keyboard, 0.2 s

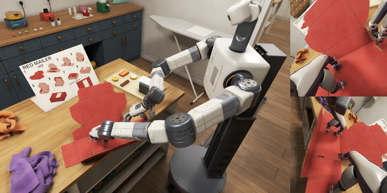R 2 807 757, 11 99 10, -99 11 2, 96, tips 16 -12 123, 23 106 124, 7 107 125, -10 40 66, -21 39 59. L -179 846 649, -1 100 0, 64 1 -77, 41, tips 14 -20 124, 24 -76 125, 6 -76 125, -10 -40 66, -22 -39 59. Base. Camera 1683, 3 63 77, 100 -5 0

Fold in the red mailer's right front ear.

R> d25 f4 s4 q1 j2 middle 0 -1 1 L> z5 thumb 1 1 0 index -1 -1 0
